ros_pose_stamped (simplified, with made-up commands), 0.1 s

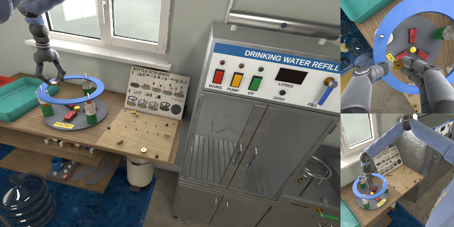R 780 -20 260, -1 -1 -100, 71 -70 0, 18, tips 0 -21 176, 15 20 178, -15 20 178. Base. Camera -155 -596 760, 82 -8 -57, -1 -99 11
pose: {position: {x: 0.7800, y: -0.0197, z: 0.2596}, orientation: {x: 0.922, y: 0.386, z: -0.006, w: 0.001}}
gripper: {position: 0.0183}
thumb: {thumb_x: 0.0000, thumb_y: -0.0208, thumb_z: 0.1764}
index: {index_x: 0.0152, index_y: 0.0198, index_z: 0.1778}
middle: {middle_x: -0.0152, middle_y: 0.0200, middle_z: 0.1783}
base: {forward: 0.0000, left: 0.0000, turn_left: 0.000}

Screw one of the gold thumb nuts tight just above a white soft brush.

pose: {position: {x: 0.7731, y: 0.0258, z: 0.2558}, orientation: {x: 0.903, y: 0.430, z: -0.002, w: -0.001}}
gripper: {position: 0.0034}
thumb: {thumb_x: 0.0000, thumb_y: -0.0140, thumb_z: 0.1743}
index: {index_x: 0.0152, index_y: 0.0157, index_z: 0.1766}
middle: {middle_x: -0.0152, middle_y: 0.0140, middle_z: 0.1763}
